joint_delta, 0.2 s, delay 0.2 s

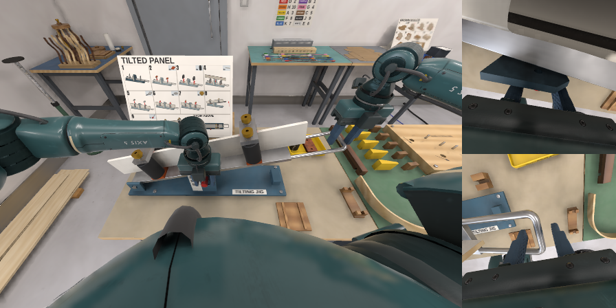R joints 77 90 -69 117 -86 97 -139, 346 -422 231, 1 0 -100, -24 -97 0, 42. L joints 88 14 -103 103 -95 78 -106, 382 -5 111, 1 0 -100, -26 -97 0, 42. Torso joints 424. Base. Head -15 49. Camera 105 -20 549, 64 -17 -75, -26 -97 0

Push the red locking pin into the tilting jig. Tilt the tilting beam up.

R521502528494511547493506 L530509527523533528506504 B500500500
